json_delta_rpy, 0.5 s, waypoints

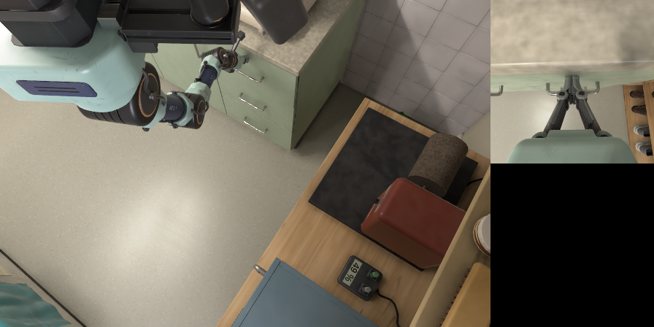R 120 555 185, 32 59 -74, 87 -48 0, 0. Base. Camera 300 -317 1337, -11 35 -93, 99 9 -8

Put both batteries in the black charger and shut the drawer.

{"arm": {"position": {"x": 6.8, "y": 12.7, "z": 0.0}}, "base": {"forward": 0.1, "left": 0.1, "turn_left": 0.0}}
